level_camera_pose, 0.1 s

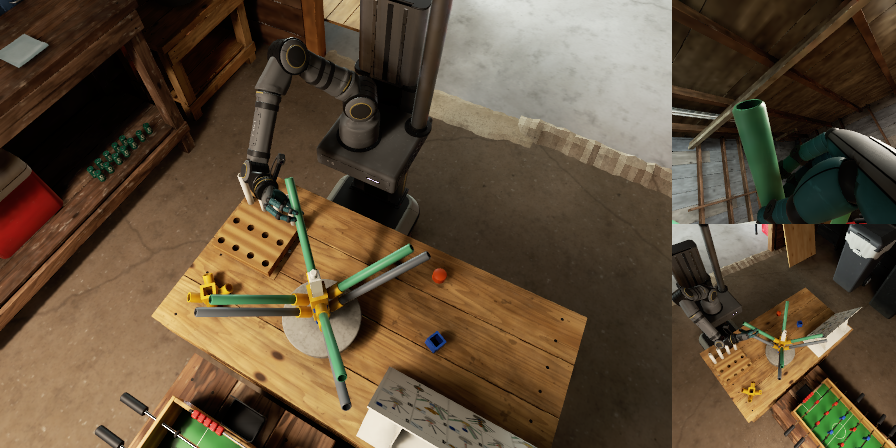R -123 862 531, 85 8 -53, -38 -61 -70, 15, tips 11 23 107, 19 50 105, 2 51 107. Base. Camera 1918, -3 87 50, 100 3 0
R469716383585508447462439430015t500500500i500500500m500500500 B500500500

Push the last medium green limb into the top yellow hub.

R470717381585508447462440430000t502526492i498488495m501489496
